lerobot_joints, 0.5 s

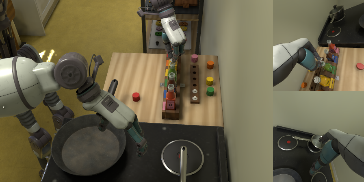R joints 101 49 -83 95 -116 71 -132, 805 -245 324, 0 0 -100, 100 0 0, 119, tips 21 -14 152, 30 130 154, 6 130 155. L joints 91 64 -87 110 68 -54 30, 686 274 204, 0 0 -100, -93 38 0, 0, tips 22 -44 153, 24 -71 155, 9 -55 81. Torso joints 554. Base. Camera 1191 -673 1084, -42 56 -71, 83 55 -5
{"right_j1.pos": 100.5, "right_j2.pos": 49.4, "right_j3.pos": -83.5, "right_j4.pos": 94.5, "right_j5.pos": -116.1, "right_j6.pos": 70.9, "right_j7.pos": -131.8, "right_grip.pos": 100, "right_thumb_x.pos": 21.3, "right_thumb_y.pos": -13.6, "right_thumb_z.pos": 151.9, "right_index_x.pos": 30.0, "right_index_y.pos": 129.6, "right_index_z.pos": 153.6, "right_middle_x.pos": 5.7, "right_middle_y.pos": 130.3, "right_middle_z.pos": 154.5, "left_j1.pos": 91.4, "left_j2.pos": 64.4, "left_j3.pos": -86.8, "left_j4.pos": 109.9, "left_j5.pos": 67.7, "left_j6.pos": -53.5, "left_j7.pos": 29.5, "left_grip.pos": 0, "left_thumb_x.pos": 21.7, "left_thumb_y.pos": -43.8, "left_thumb_z.pos": 153.1, "left_index_x.pos": 24.4, "left_index_y.pos": -71.1, "left_index_z.pos": 155.4, "left_middle_x.pos": 8.7, "left_middle_y.pos": -55.1, "left_middle_z.pos": 81.3, "t1.pos": 554.4, "forward.pos": 0.0, "left.pos": 0.0, "turn_left.pos": 0.0}

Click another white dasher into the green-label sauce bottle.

{"right_j1.pos": 100.5, "right_j2.pos": 49.4, "right_j3.pos": -83.5, "right_j4.pos": 94.5, "right_j5.pos": -116.1, "right_j6.pos": 70.8, "right_j7.pos": -131.8, "right_grip.pos": 100, "right_thumb_x.pos": 21.2, "right_thumb_y.pos": -13.5, "right_thumb_z.pos": 151.9, "right_index_x.pos": 30.0, "right_index_y.pos": 129.5, "right_index_z.pos": 153.6, "right_middle_x.pos": 5.7, "right_middle_y.pos": 130.2, "right_middle_z.pos": 154.5, "left_j1.pos": 89.7, "left_j2.pos": 64.9, "left_j3.pos": -86.9, "left_j4.pos": 110.5, "left_j5.pos": 65.1, "left_j6.pos": -51.0, "left_j7.pos": 30.8, "left_grip.pos": 0, "left_thumb_x.pos": 22.7, "left_thumb_y.pos": -50.8, "left_thumb_z.pos": 151.1, "left_index_x.pos": 25.3, "left_index_y.pos": -64.6, "left_index_z.pos": 153.5, "left_middle_x.pos": 8.7, "left_middle_y.pos": -55.1, "left_middle_z.pos": 80.3, "t1.pos": 554.4, "forward.pos": 0.1, "left.pos": 0.0, "turn_left.pos": 0.0}
